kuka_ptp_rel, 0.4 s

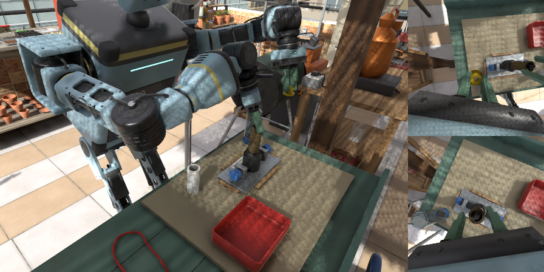R joints 109 2 -71 91 -112 94 46, 498 103 186, 30 23 -93, 61 -79 0, 50. L joints 129 62 -84 113 -86 89 32, 496 287 246, 31 -11 -94, -34 -94 0, 23. Torso joints 430. Base. Camera 806 -527 566, -53 65 -53, 76 65 4

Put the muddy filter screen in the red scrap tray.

R: PTP_REL {A1 -2.50, A2 0.69, A3 -2.06, A4 0.93, A5 -2.20, A6 -2.13, A7 0.41}
L: GRIP(0.9)
